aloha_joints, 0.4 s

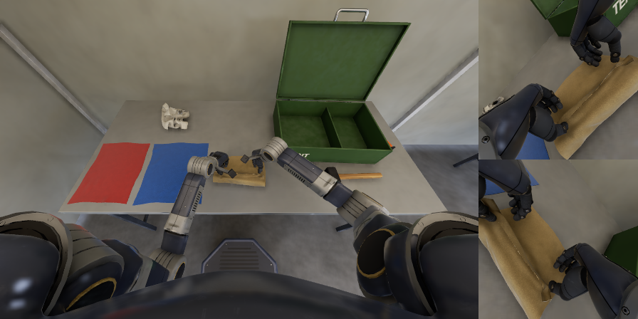R joints 37 41 -84 85 28 -69 31, 486 -90 36, -21 -6 -97, 93 28 -22, 26, tips 15 26 124, 21 67 125, 4 67 125, -13 68 122, -28 70 109. L joints -27 5 12 94 1 -60 -4, 479 77 41, 3 -1 -100, -95 32 -3, 28, tips 15 -24 124, 21 -67 125, 4 -68 125, -13 -68 122, -28 -70 109. Torso joints 637. Base. Head 0 57. Camera 103 0 705, 54 0 -84, 0 -100 0
[-0.466, 0.088, 0.205, 1.647, 0.025, -1.055, -0.073, 0.29, 0.015, -0.024, 0.124, 0.021, -0.067, 0.125, 0.004, -0.068, 0.125, -0.013, -0.068, 0.122, -0.028, -0.070, 0.109, 0.648, 0.711, -1.464, 1.483, 0.494, -1.204, 0.533, 0.27, 0.015, 0.026, 0.124, 0.021, 0.067, 0.125, 0.004, 0.067, 0.125, -0.013, 0.068, 0.122, -0.028, 0.070, 0.109, 0.637, 0.000, 0.000, 0.000, 0.000, 0.996]

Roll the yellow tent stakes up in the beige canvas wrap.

[-0.421, 0.180, 0.228, 1.558, 0.051, -1.057, -0.149, 0.38, 0.015, -0.021, 0.125, 0.021, -0.072, 0.125, 0.004, -0.072, 0.125, -0.012, -0.073, 0.122, -0.028, -0.074, 0.109, 0.738, 0.657, -1.498, 1.513, 0.361, -1.039, 0.529, 0.37, 0.015, 0.022, 0.124, 0.021, 0.072, 0.125, 0.004, 0.072, 0.125, -0.013, 0.073, 0.122, -0.028, 0.074, 0.109, 0.637, 0.000, 0.000, 0.000, 0.003, 0.994]
